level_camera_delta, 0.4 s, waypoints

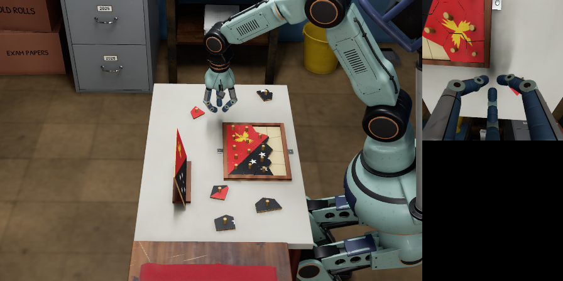R 42 1109 1436, 3 100 2, -89 1 45, 18, tips 0 -17 146, 15 9 146, -15 8 146. Base. Camera 1178, 1 66 75, 100 -1 0

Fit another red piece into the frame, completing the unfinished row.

R426516550498540503501t500500500i500500500m500500500 B500500500
